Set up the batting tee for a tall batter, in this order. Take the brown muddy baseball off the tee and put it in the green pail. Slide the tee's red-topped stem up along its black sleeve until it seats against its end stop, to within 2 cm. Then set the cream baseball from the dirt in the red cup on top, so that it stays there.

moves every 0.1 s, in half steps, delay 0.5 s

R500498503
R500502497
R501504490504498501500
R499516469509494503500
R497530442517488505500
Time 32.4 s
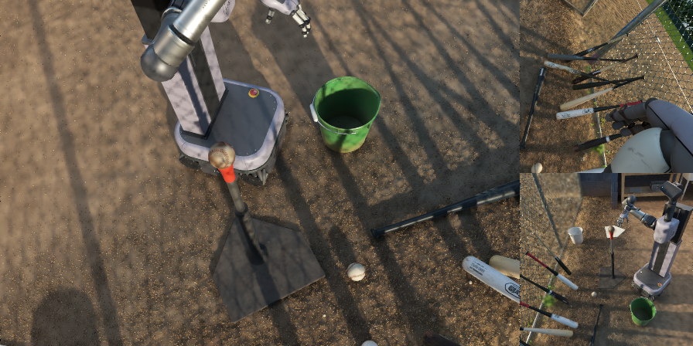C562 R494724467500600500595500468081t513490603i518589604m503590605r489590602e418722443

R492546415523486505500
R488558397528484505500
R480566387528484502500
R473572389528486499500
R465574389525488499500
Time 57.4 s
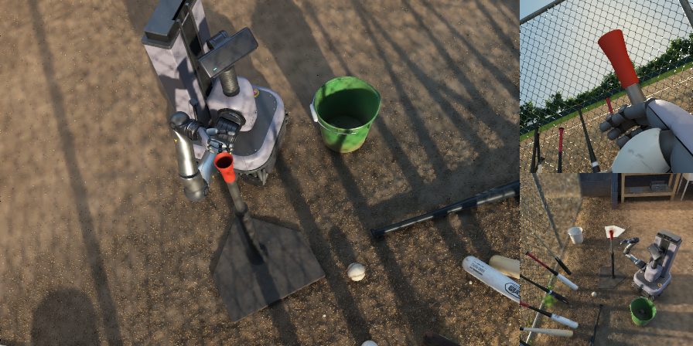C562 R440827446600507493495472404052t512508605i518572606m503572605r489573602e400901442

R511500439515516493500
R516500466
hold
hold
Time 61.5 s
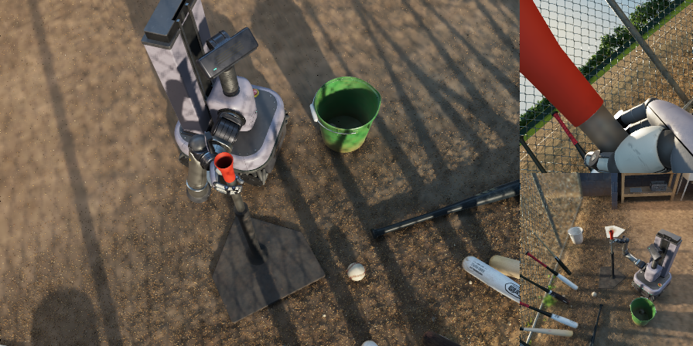C562 R451826410594498466466500406004t512531606i518552605m503543606r489547603e403901441

R494474503i501488495
R493470504t508526485
R493470504
R493470504
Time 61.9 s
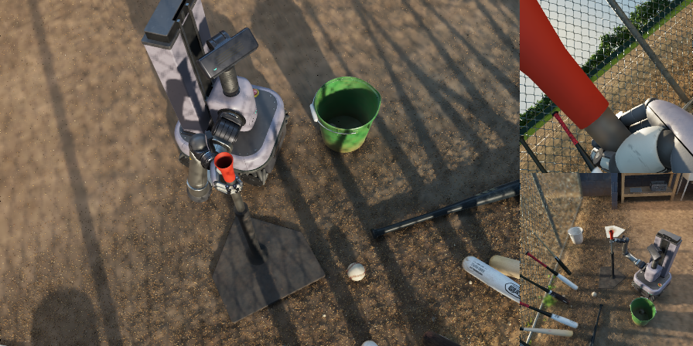C562 R452824410594498466466500406000t511538601i517546603m503541604r489544601e404899441

R493472504
R493474504
R493474504
R493474504
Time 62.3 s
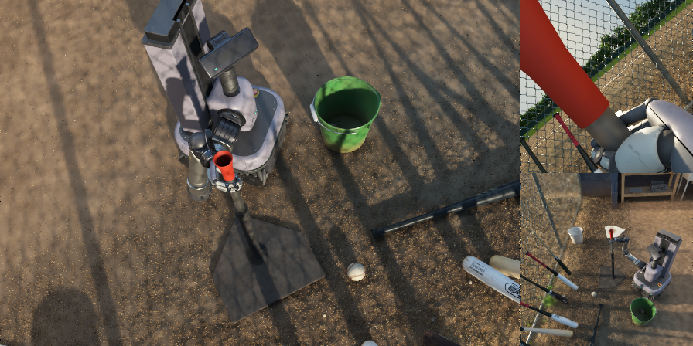C562 R452821410594498466466500406000t511538602i518545602m502540603r489544601e405896441

R493474504e513486501
R493474504e513486501
R493476504e513486501
R493474504t508526485r501495498
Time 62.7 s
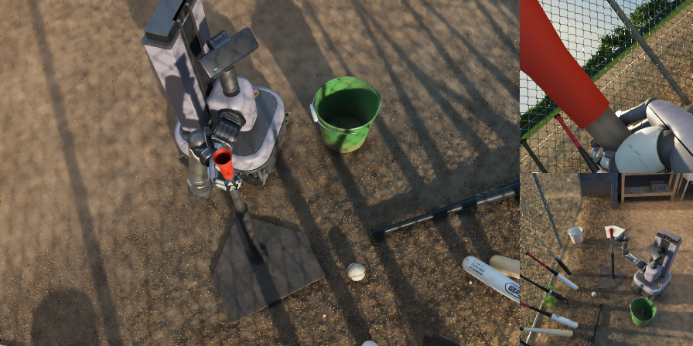C562 R452818410594498466466500406000t511538602i519545602m502540603r489544601e406894442

R493474504
R493474504
R493474504
R493474504
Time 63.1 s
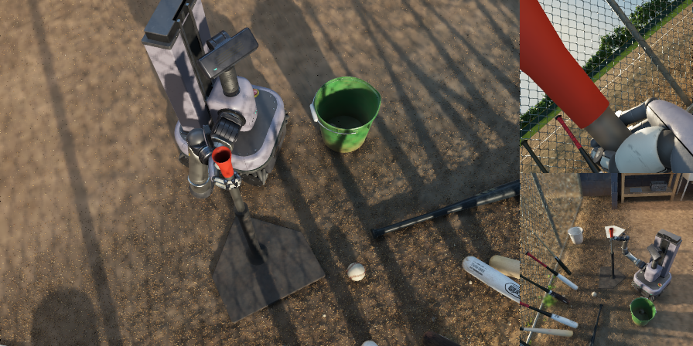C562 R452816410594497466466500406000t511538602i519545602m502540603r489544601e407892442

R493474504
R493474504
R493474504
R493474504
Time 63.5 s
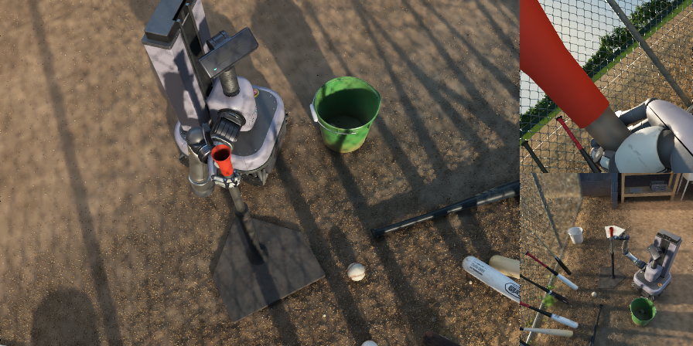C562 R452814410594498466466500406000t512538602i519545602m502539603r489543601e409890442

R493474504
R493474504
R493474504
R493474504
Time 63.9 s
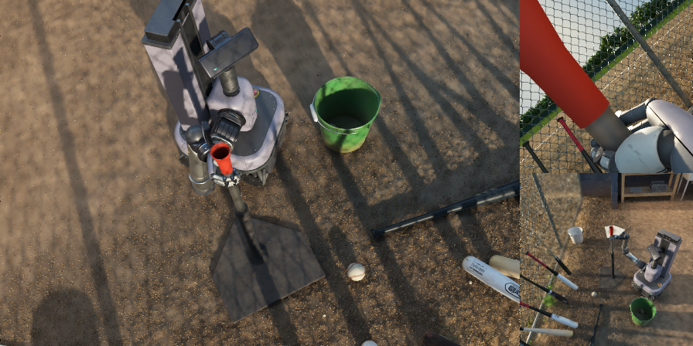C562 R452811410594498466466500406000t512538602i519545602m502539603r489543601e410888442

R493474504t509526485
R493474504
R493474504
R493474504
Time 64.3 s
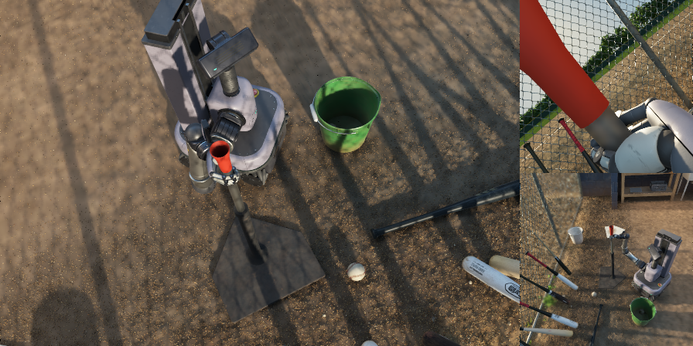C562 R452809410594498466466500406000t512538602i519545602m502539603r489543601e411885443

R493474504
R493474504
R493474504m502494497r501494497
R493474504
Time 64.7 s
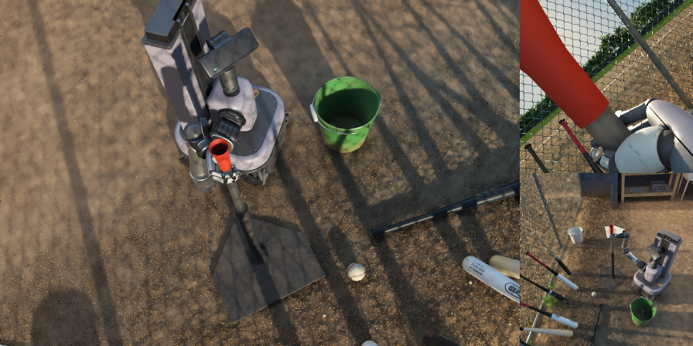C562 R452806410594497466466500406000t512538602i519545602m502539603r489543601e412883444

R493474504
R493476504
R493476504i498488495m499495497r501496498
R499492504t504527484r500499500
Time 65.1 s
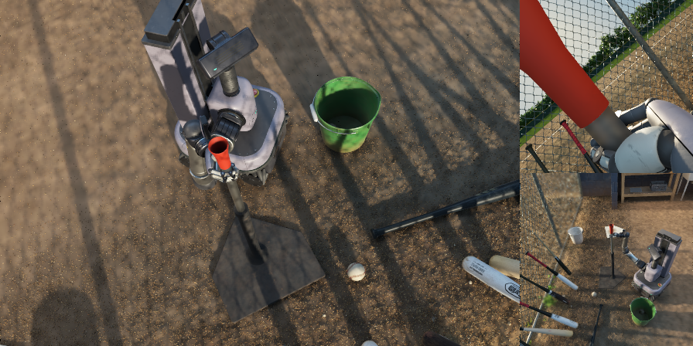C562 R452804410594498466466500406000t512538602i519545602m502539603r489543601e413881445

R497494506
hold
hold
hold
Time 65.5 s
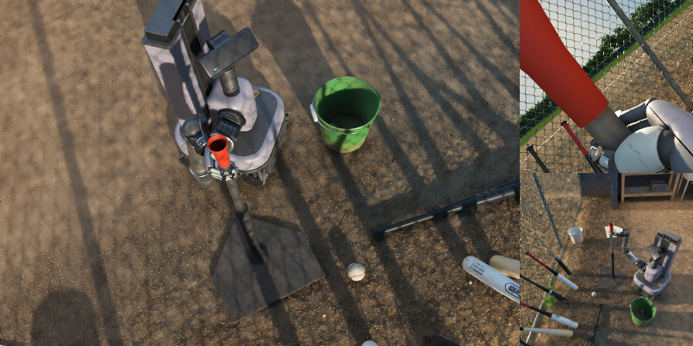C562 R452801410594498466466500406000t513538602i519545602m505539603r490542600e413878446

Rr501497499
R500494503500500500500
hold
hold
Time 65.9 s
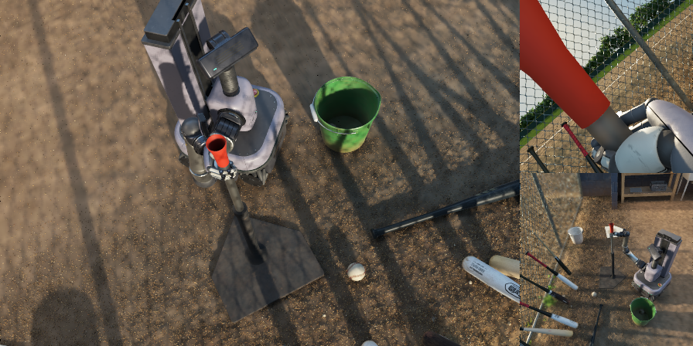C562 R451801410594497466466500406000t511539601i518546603m502539603r490544601e413879446

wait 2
R501498501t503513494i499494498m501497499r500498499
Rt501500500i500499500m500499500r500499500
Rt500499500i500501500m500501500r500502500
Rt500498500i501502500m499503500r500503500
Rt500498500i500503500m499504500r500504500
Rt500490501i500509501m499513501r500509501
Rt500483502i500518502m499518502r499513501
Rt501485502i500514501m501515501r500509500
Rt501490502i500506501m501510501r500505500
Ri500498500m502505500r501505500
